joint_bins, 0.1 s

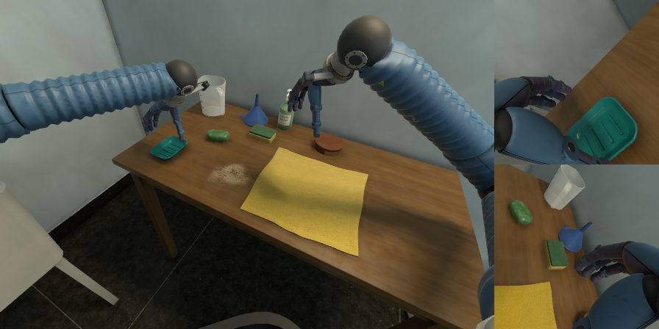R joints 60 63 -28 131 -117 99 -130, 595 -347 976, 0 0 -100, 100 0 0, 116, tips 15 -27 139, 23 111 142, 6 111 142, -11 111 137. L joints 98 21 -91 92 58 -103 112, 805 5 844, -4 -4 -100, -72 -70 5, 109, tips 17 -13 147, 24 -135 133, 5 -139 138, -13 -136 132. Torso joints 243. Camera 141 -30 1289, 69 -25 -68, -30 -95 4

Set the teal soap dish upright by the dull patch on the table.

128 128 128 128 128 128 128 255 128 128 128 128 128 128 128 128 128 128 128 128 127 128 128 128 127 128 129 238 128 128 128 128 128 128 128 128 128 128 128 128 128
